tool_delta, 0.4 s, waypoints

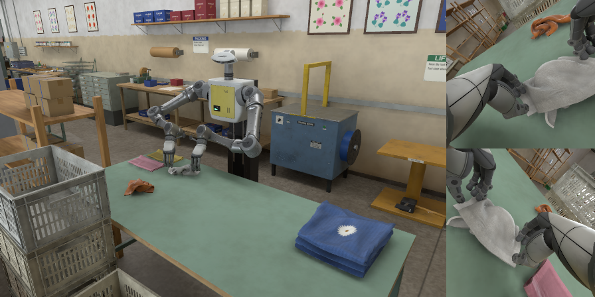R -339 758 1863, -1 100 -3, -8 -3 -100, 30, tips 15 28 135, 25 74 136, 7 73 135, -11 74 131. L -174 760 1802, 0 100 -2, 26 2 97, 25, tips 15 -30 134, 25 -71 136, 6 -71 135, -11 -72 131. Base. Camera 1600, 0 33 94, 100 1 0

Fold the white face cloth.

R502500519500500500501t500500500i500501500m500501500r500500500 L501501518500500499499t500500500i500500500m500500500r500500500 B500500500
